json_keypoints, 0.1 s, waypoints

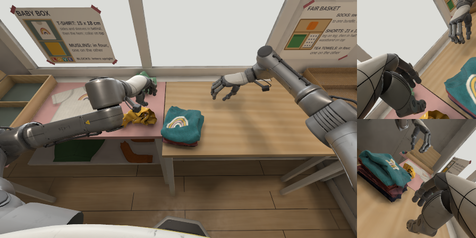R 723 -105 948, -6 33 -94, -14 93 34, 40, tips 14 23 134, 25 79 135, 6 78 135, -12 79 131. L 579 200 1039, 30 -7 -95, -91 27 -31, 36, tips 14 -25 134, 25 -77 135, 7 -77 135, -12 -77 131. Base. Head 9 52. Camera 141 12 1494, 61 9 -79, 15 -99 0
{"right": {"points": [729.3, -144.9, 1060.6, 726.7, -132.5, 937.6, 718.3, -77.1, 957.8], "thumb": [14.0, 22.9, 134.3], "index": [24.5, 78.9, 135.3], "middle": [6.5, 78.3, 135.4], "ring": [-11.6, 79.4, 131.4]}, "left": {"points": [542.8, 208.0, 1153.2, 553.1, 207.3, 1030.4, 604.1, 192.0, 1047.5], "thumb": [14.4, -24.9, 133.7], "index": [25.3, -77.1, 134.9], "middle": [6.6, -76.7, 134.9], "ring": [-11.6, -77.2, 131.4]}, "base": [0.0, 0.0, 0.000], "head": [0.150, 0.900]}

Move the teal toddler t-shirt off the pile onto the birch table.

{"right": {"points": [725.0, -145.1, 1063.3, 723.4, -132.7, 940.3, 715.5, -77.1, 960.5], "thumb": [13.9, 22.2, 133.9], "index": [24.6, 78.4, 135.4], "middle": [6.5, 78.4, 135.4], "ring": [-11.6, 80.0, 131.3]}, "left": {"points": [537.6, 207.8, 1155.2, 549.2, 207.5, 1032.6, 599.9, 192.1, 1050.1], "thumb": [14.3, -24.5, 133.8], "index": [24.4, -77.6, 135.0], "middle": [6.5, -77.5, 135.1], "ring": [-11.6, -76.9, 131.6]}, "base": [-14.3, 0.0, 0.000], "head": [0.158, 0.901]}
